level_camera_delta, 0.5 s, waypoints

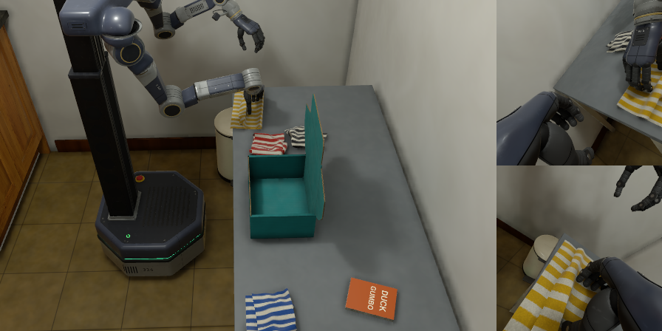R 2 1226 1638, 1 100 3, 7 -3 100, 64, tips 15 7 125, 21 86 126, 4 86 125, -13 86 121, -27 88 109. L 4 1101 1863, 12 99 -7, -87 14 48, 42, tips 15 -18 124, 21 -76 125, 4 -76 125, -13 -76 122, -28 -78 110. Base. Camera 2044, 0 69 72, 100 0 0

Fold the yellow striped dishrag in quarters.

R500504500500500500493t501508500i500497500m500498500r500495500l500495500 L500500500500500500501t500500500i500500500m500500500r500500500l500500500 B500500500
